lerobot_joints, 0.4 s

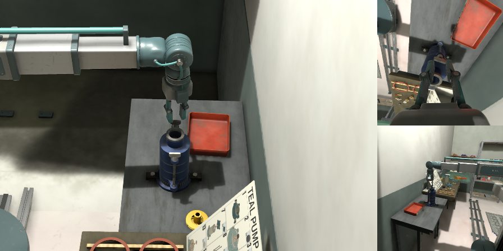R joints -4 89 127 124 0 -89 74, 758 54 179, 0 0 -100, 94 34 -1, 26. Torso joints 706. Base. Camera 745 -977 1252, 3 68 -73, 100 0 4
{"j1.pos": -4.5, "j2.pos": 89.2, "j3.pos": 126.7, "j4.pos": 124.3, "j5.pos": -0.3, "j6.pos": -89.4, "j7.pos": 74.4, "grip.pos": 27, "t1.pos": 706.4, "forward.pos": 0.0, "left.pos": 0.0, "turn_left.pos": 0.0}

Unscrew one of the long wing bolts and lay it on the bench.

{"j1.pos": -4.3, "j2.pos": 89.2, "j3.pos": 125.9, "j4.pos": 123.7, "j5.pos": 0.2, "j6.pos": -89.1, "j7.pos": 129.1, "grip.pos": 27, "t1.pos": 706.4, "forward.pos": 0.0, "left.pos": 0.0, "turn_left.pos": 0.0}
